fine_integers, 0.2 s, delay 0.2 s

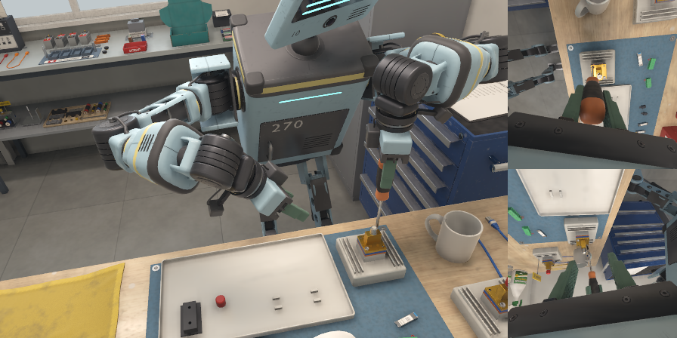R 516 -147 226, -16 64 -75, -97 -23 0, 50. L 501 45 243, 0 0 -100, 94 -35 -1, 29. Base. Camera 1041 -293 740, -78 11 -61, 20 98 -7
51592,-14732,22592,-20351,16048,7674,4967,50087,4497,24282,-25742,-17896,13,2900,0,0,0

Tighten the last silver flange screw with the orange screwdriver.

51607,-14737,22560,-20345,16044,7676,4967,50267,4451,24241,-14851,-27665,-73,73,5,3,1
